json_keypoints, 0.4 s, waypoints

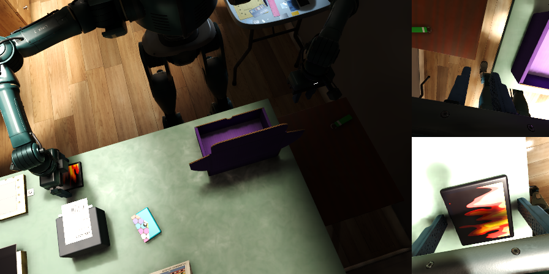R 453 -502 315, 0 0 -100, -100 3 0, 110. L 472 278 446, 0 0 -100, -1 -100 0, 31. Base. Camera 854 -88 1259, -39 6 -92, 28 96 -6
{"right": {"points": [453.4, -501.4, 435.3, 517.8, -503.9, 315.0, 388.1, -499.9, 315.6]}, "left": {"points": [471.2, 277.7, 566.5, 471.4, 252.4, 446.5, 471.7, 302.9, 446.4]}, "base": [0.0, 0.0, 0.000]}

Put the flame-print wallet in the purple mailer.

{"right": {"points": [453.3, -501.3, 433.2, 502.7, -503.4, 313.1, 403.2, -500.2, 313.4]}, "left": {"points": [471.6, 277.6, 566.1, 471.7, 252.3, 446.2, 472.0, 302.8, 446.1]}}
